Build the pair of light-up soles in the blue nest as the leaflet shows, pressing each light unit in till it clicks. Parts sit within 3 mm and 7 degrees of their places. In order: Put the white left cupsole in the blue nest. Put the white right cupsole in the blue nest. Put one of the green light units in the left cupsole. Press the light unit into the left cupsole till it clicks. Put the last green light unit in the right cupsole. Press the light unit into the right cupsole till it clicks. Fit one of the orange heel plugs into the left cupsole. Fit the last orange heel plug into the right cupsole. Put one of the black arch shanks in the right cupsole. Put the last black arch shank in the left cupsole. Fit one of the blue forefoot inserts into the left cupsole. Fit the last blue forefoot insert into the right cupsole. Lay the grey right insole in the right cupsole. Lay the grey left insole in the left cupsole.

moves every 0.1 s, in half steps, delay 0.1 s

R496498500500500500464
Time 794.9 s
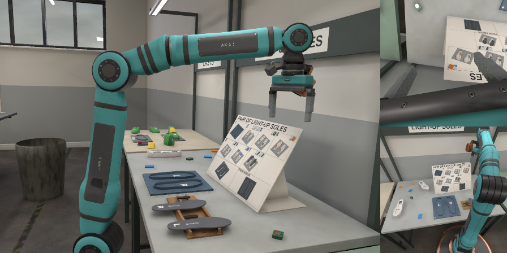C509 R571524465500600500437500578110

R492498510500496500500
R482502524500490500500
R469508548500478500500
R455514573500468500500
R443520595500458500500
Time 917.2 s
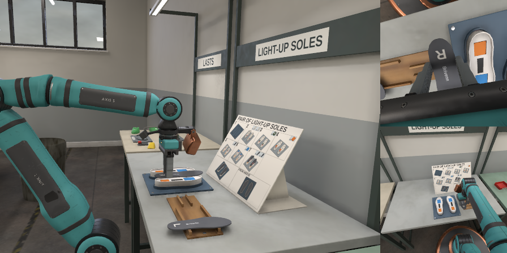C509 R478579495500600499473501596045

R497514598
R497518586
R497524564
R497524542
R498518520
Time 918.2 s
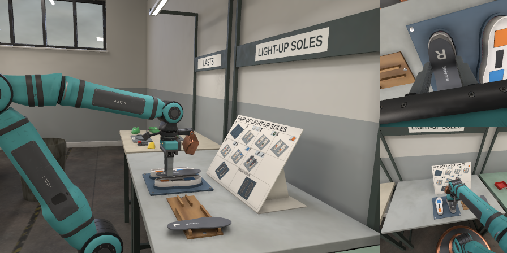C509 R477584512500600500473500596045

R500512498
R500526498
R500532500
R500528500
hold
hold
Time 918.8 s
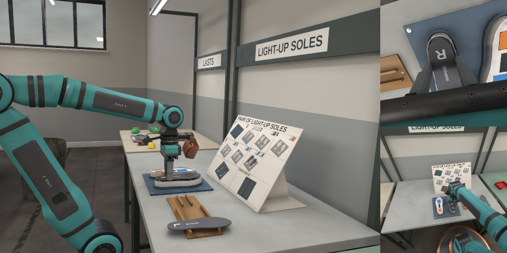C509 R477589512500600500473500596045

hold
hold
R500500500500500500510
R500500500500500500506
hold
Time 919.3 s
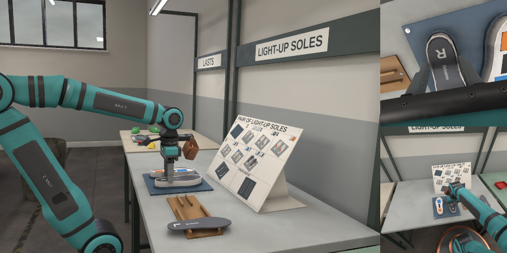C509 R477590512500600500473500596051

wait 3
R500482498
R500464494
R504446474
R509442448
R515454422
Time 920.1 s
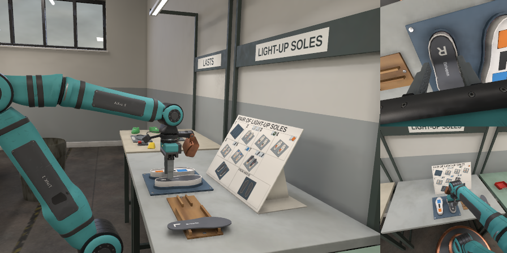C509 R477584510500600500473500596051

R519472406
R521486398498500500509
R521494396
R521498394
R521500392
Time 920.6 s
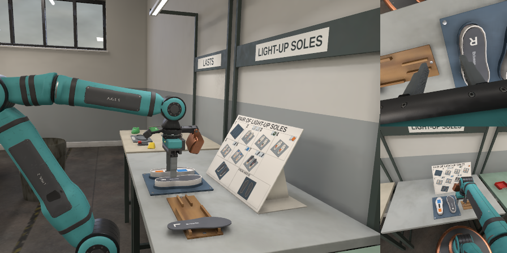C509 R481579491500600501473499596060

R521500390
R521500388
R522500384
R524500380
R526500374
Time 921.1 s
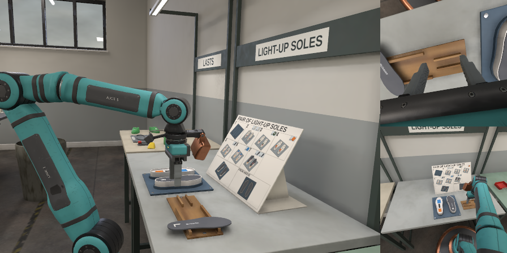C509 R486579468500600501473499596060

R526502368
R526508364
R524516364
R522532380498498500500
R517546402
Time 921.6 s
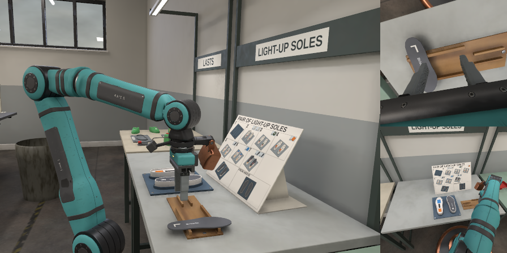C509 R491580441500600501473499596060

R511550436
R506544464
R502528486
hold
hold
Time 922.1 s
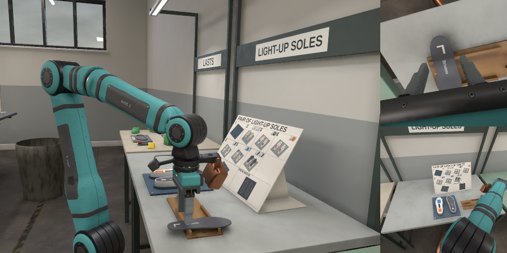C509 R494589431500600500473500596060

hold
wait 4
R496498500
hold
hold
hold
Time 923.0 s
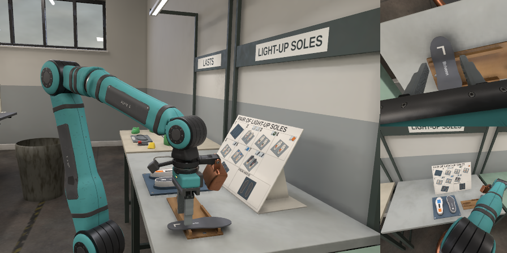C509 R493589431500600500473500596060

hold
R500510498
R500522498
R500528500
R500524500
hold
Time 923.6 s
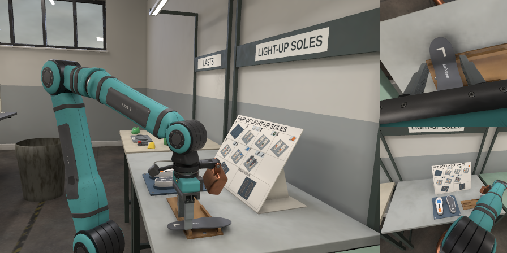C509 R494593431500600500473500596060

hold
hold
R498500500500500500482
hold
hold
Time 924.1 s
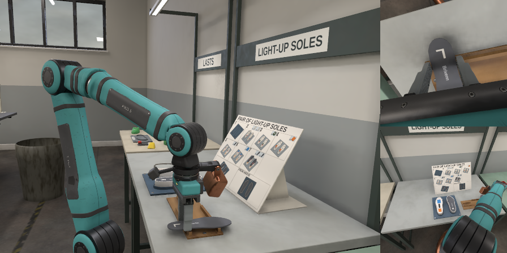C509 R494594431500600500473500596045

R498498498500500500495
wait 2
R498480500
R498460502
R494434518
R489422540
R481430576
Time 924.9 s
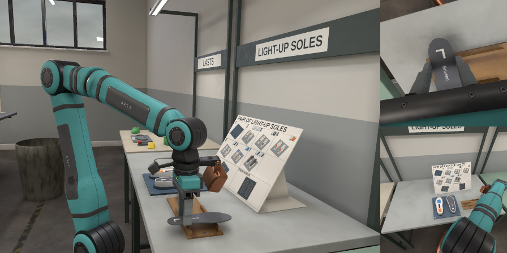C509 R493587432500600500473500596045

R475450608
R470474630
R468488636
R468496634
R470498628
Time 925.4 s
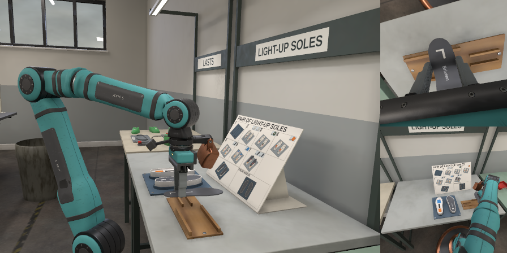C509 R488579455500600499473501596045

R472500620
R473502614
R475500610
R477500606
R477500604
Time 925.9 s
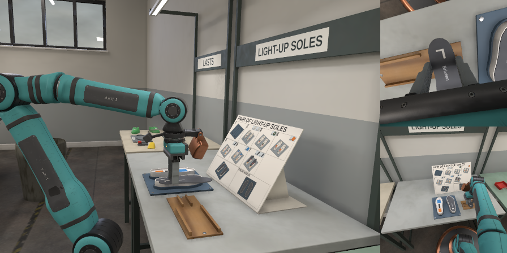C509 R482579480500600499473501596045

R477500602
R477500602
R477500600
R477502602
R477502604
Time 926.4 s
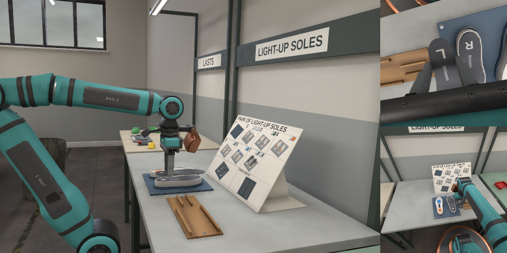C509 R477579501500600499473501596045

R477502608
R477502614
R476502620
R476508620
R475514614
